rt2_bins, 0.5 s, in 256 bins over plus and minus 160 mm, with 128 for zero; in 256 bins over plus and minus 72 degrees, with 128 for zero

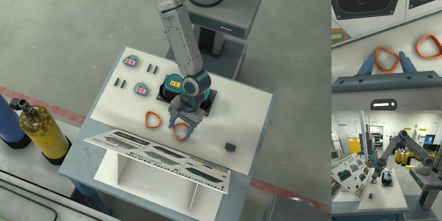R 653 113 21, 38 -9 -92, -22 -97 0, 58. Camera 1158 271 1288, -40 -16 -90, -37 93 -1

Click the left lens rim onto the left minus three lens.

0 100 113 190 128 128 159 133
